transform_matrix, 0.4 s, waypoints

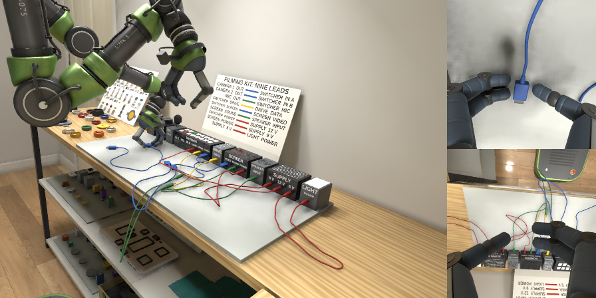R 371 -370 287, 0 0 -100, -17 98 0, 28, tips 0 -23 130, 12 22 131, -12 22 131. L 558 94 12, -1 1 -100, -100 -1 1, 28, tips 0 23 129, 12 -22 130, -12 -22 130. Base. Camera -102 -966 447, 68 66 -33, 71 -70 7
right matrix: -0.985 -0.174 -0.003 0.371 -0.174 0.985 0.002 -0.370 0.003 0.003 -1.000 0.287; gripper: 0.028; thumb: 0.000 -0.023 0.130; index: 0.012 0.022 0.131; middle: -0.012 0.022 0.131
left matrix: 0.012 -1.000 -0.006 0.558 -1.000 -0.012 0.005 0.094 -0.005 0.006 -1.000 0.012; gripper: 0.028; thumb: 0.000 0.023 0.129; index: 0.012 -0.022 0.130; middle: -0.012 -0.022 0.130
base: 0.000 0.000 0.000

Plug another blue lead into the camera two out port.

right matrix: -0.985 -0.174 -0.003 0.372 -0.174 0.985 0.002 -0.370 0.003 0.002 -1.000 0.287
left matrix: 0.012 -1.000 -0.002 0.558 -1.000 -0.012 0.005 0.094 -0.005 0.002 -1.000 0.009; gripper: 0.018; thumb: 0.000 0.019 0.130; index: 0.012 -0.017 0.130; middle: -0.012 -0.017 0.130
